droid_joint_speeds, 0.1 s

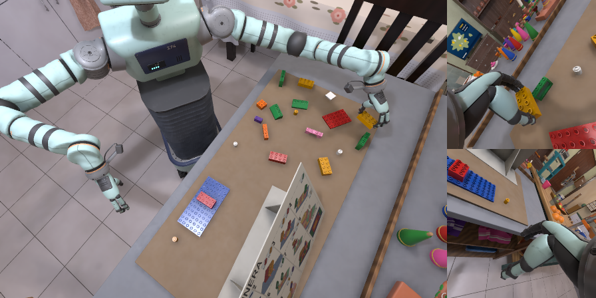R joints 79 89 -67 121 79 -70 82, 543 -289 91, 0 0 -100, 100 0 0, 76, tips 12 -5 104, 17 84 105, 4 84 105. L joints 47 67 5 64 79 -88 29, 605 601 105, 1 1 -100, -95 -30 -1, 57, tips 7 -6 104, 19 -74 105, 4 -76 105. Torso joints 147. Base. Camera 859 -6 819, -43 11 -90, 36 93 -6

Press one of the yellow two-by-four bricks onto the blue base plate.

[0.00, 0.00, 0.00, 0.00, 0.00, 0.00, 0.00, 0.05, 0.000, 0.000, 0.000, 0.000, 0.000, 0.000, 0.000, 0.000, 0.000, 0.08, 0.01, -0.23, 0.76, 0.02, -0.53, 1.11, 0.48, 0.000, 0.000, 0.000, 0.000, 0.000, 0.000, 0.000, 0.000, 0.000, 0.000, 0.000, 0.000, 0.00]
